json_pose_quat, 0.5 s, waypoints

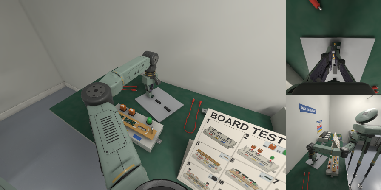R 791 218 34, -2 -4 -100, 87 -49 0, 6. Base. Head 23 41. Camera 233 33 535, 69 29 -66, 39 -92 0
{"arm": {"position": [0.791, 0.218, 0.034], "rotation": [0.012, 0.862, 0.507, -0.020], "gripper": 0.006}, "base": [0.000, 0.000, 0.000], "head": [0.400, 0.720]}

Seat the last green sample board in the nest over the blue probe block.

{"arm": {"position": [0.754, 0.210, 0.067], "rotation": [0.012, 0.860, 0.509, -0.021], "gripper": 0.000}}
